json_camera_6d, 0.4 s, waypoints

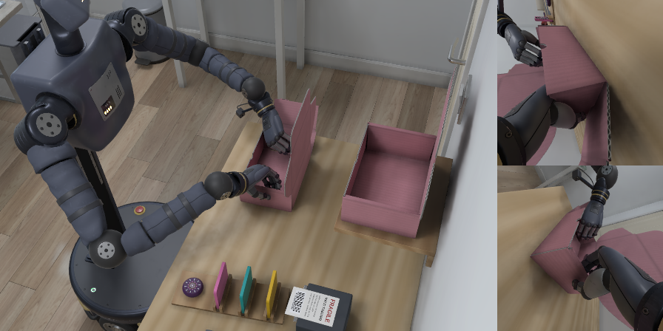R 57 76 1610, 59 56 58, 28 -82 50, 11, tips 16 34 123, 21 62 125, 4 60 126, -12 57 122, -27 55 109. L 137 -52 1768, 79 50 36, 22 -77 60, 0, tips 12 -41 124, 21 -54 125, 4 -54 125, -13 -54 122, -27 -53 109. Base. Camera 1313, -6 -67 -74
{"right": {"position": [0.057, 0.076, 1.610], "rotation": [-0.758, 0.134, 0.638, 0.277, -0.820, 0.501], "gripper": 0.011, "thumb": [0.016, 0.034, 0.123], "index": [0.021, 0.062, 0.125], "middle": [0.004, 0.060, 0.126], "ring": [-0.012, 0.057, 0.122], "little": [-0.027, 0.055, 0.109]}, "left": {"position": [0.137, -0.052, 1.768], "rotation": [-0.577, 0.394, 0.715, 0.218, -0.770, 0.600], "gripper": 0.000, "thumb": [0.012, -0.041, 0.124], "index": [0.021, -0.054, 0.125], "middle": [0.004, -0.054, 0.125], "ring": [-0.013, -0.054, 0.122], "little": [-0.027, -0.053, 0.109]}, "base": [0.000, 0.000, 0.000]}

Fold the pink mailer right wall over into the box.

{"right": {"position": [0.061, 0.090, 1.625], "rotation": [-0.766, 0.188, 0.615, 0.287, -0.756, 0.589], "gripper": 0.000, "thumb": [0.016, 0.045, 0.120], "index": [0.021, 0.053, 0.123], "middle": [0.005, 0.051, 0.124], "ring": [-0.012, 0.053, 0.120], "little": [-0.027, 0.056, 0.109]}, "left": {"position": [0.141, -0.043, 1.781], "rotation": [-0.565, 0.400, 0.721, 0.220, -0.770, 0.599], "gripper": 0.000, "thumb": [0.016, -0.056, 0.118], "index": [0.021, -0.047, 0.123], "middle": [0.004, -0.050, 0.123], "ring": [-0.012, -0.053, 0.121], "little": [-0.028, -0.051, 0.109]}, "base": [0.000, 0.000, 0.000]}
